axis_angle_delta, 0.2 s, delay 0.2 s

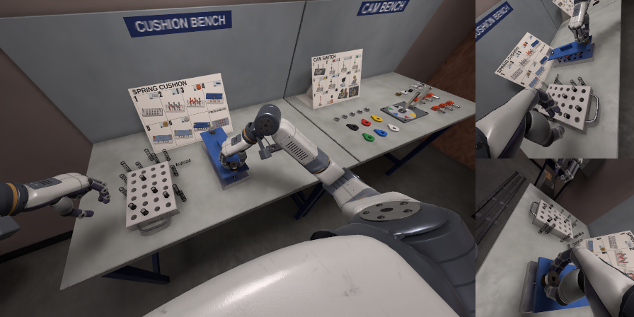R 465 -173 119, 6 -5 -100, 38 92 -2, 25, tips 15 26 125, 24 65 125, 6 66 125, -10 43 56, -22 42 51. L 434 232 193, -1 0 -100, -70 71 0, 25, tips 15 -27 124, 24 -67 125, 6 -67 126, -10 -40 66, -21 -39 59. Base. Camera 121 -32 587, 59 -27 -76, -41 -91 0

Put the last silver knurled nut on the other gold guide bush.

right position: 0.0 0.0 -0.4; gripper: 1.1; thumb: 0.0 0.1 0.0; index: 0.0 0.0 0.0; middle: 0.0 -0.1 -0.1; ring: 0.0 -0.1 0.0; little: 0.0 0.0 0.0
left position: 0.0 0.0 0.0; gripper: 2.6; thumb: 0.0 0.0 0.0; index: 0.0 0.0 0.0; ring: 0.0 0.0 0.0; little: 0.0 0.0 -0.1
base: 0.0 0.0 0.0
